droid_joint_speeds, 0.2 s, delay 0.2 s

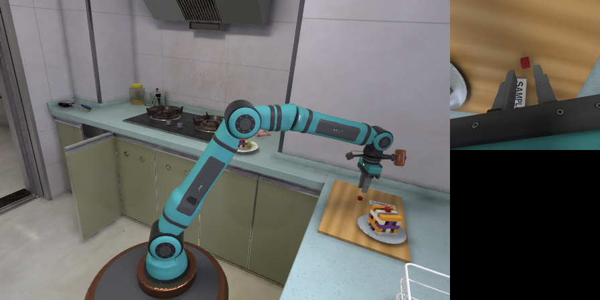R joints 59 23 78 0 78 10, 485 -708 455, 0 0 -100, 94 35 0, 26. Base. Camera -697 -561 1030, 85 36 -39, 41 -91 6

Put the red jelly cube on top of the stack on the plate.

[0.00, 0.02, 0.08, 0.00, -0.10, 0.00, 0.76, 0.000, 0.000, 0.00]
